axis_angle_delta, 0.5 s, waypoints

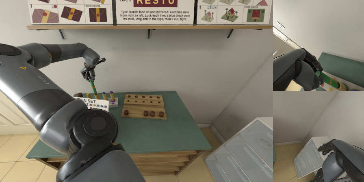R 543 -205 431, 0 0 -100, 100 0 0, 96, tips 17 -13 122, 29 106 123, 6 107 125, -18 107 121. L 208 773 275, -2 0 -100, 40 -92 -1, 12, tips 17 -34 123, 25 -62 124, 6 -64 124, -13 -42 57. Base. Head 52 37. Camera 103 69 635, 49 63 -60, 79 -62 0

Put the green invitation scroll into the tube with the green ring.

right position: 0.0 0.0 0.0
left position: 0.3 -0.3 -2.4; rotation: 0.96 0.27 0.01 2.3; gripper: 0.0; thumb: 0.3 -2.3 -0.9; index: -0.1 1.2 -0.4; middle: 0.0 1.4 -0.6; ring: 0.0 -0.1 -0.1
base: 0.0 0.0 0.0
